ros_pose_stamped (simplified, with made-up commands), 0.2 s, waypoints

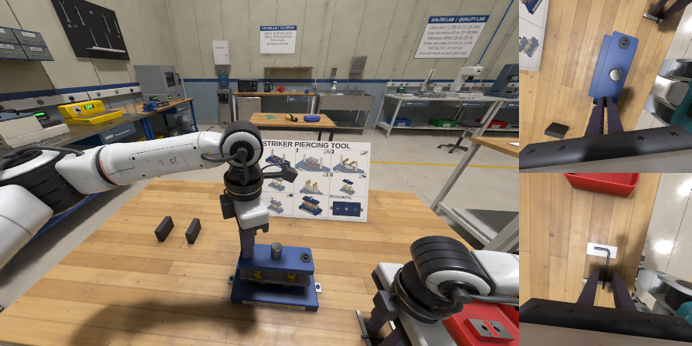R 322 -224 14, 0 0 -100, -100 -3 0, 30. L 412 66 142, 0 1 -100, -90 -44 0, 8. Base. Camera 160 10 499, 86 9 -51, 11 -99 0
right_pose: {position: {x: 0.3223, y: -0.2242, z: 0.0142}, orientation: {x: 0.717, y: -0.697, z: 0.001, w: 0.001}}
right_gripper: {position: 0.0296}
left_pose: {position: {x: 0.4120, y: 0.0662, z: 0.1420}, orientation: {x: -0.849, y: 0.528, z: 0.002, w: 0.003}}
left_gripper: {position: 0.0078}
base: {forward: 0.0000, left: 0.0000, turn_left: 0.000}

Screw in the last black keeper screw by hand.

right_gripper: {position: 0.0000}
left_pose: {position: {x: 0.4119, y: 0.0663, z: 0.1420}, orientation: {x: -0.849, y: 0.528, z: 0.002, w: 0.003}}
left_gripper: {position: 0.0278}
base: {forward: -0.0002, left: 0.0000, turn_left: 0.000}
